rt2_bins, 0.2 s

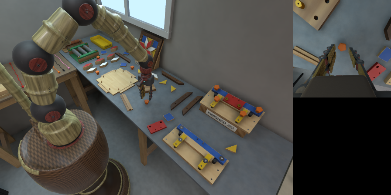R 548 -82 73, 0 -1 -100, 25 -97 1, 42. Base. Camera 3 -594 820, 51 48 -71, 68 -74 -1

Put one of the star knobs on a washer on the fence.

0 127 129 124 128 128 128 174 128 128 128
